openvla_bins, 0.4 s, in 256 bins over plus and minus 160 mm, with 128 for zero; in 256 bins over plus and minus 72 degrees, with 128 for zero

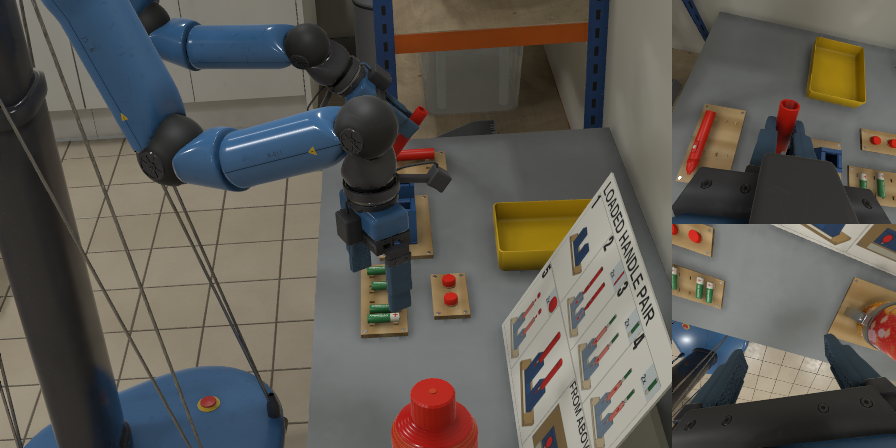R 56 72 1442, 9 83 54, 45 45 -77, 94. L 123 -169 1906, 76 54 36, -1 56 -83, 20. Base. Camera 1075, -8 -84 -54

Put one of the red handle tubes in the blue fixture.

128 128 128 128 128 128 255 115 147 75 128 151 94 1 128 128 128
